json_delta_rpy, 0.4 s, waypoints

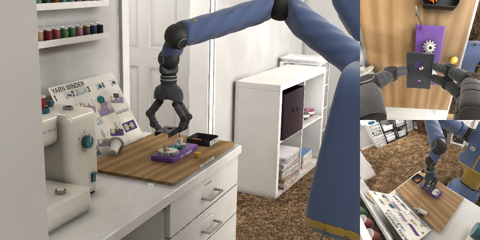R 793 40 889, 1 1 -100, -97 -23 -1, 53, tips 0 -39 166, 15 36 164, -15 36 164. Camera -576 1587 1426, 63 -74 -23, -76 -65 0

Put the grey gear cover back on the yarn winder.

{"arm": {"position": {"x": -15.6, "y": -39.8, "z": -31.2}, "rotation": {"roll": -0.2, "pitch": 0.5, "yaw": 0.5}, "grip": 0.25, "thumb": {"thumb_x": 0.0, "thumb_y": 9.0, "thumb_z": -2.5}, "index": {"index_x": 0.0, "index_y": -6.3, "index_z": -1.8}, "middle": {"middle_x": 0.0, "middle_y": -6.4, "middle_z": -2.0}}}
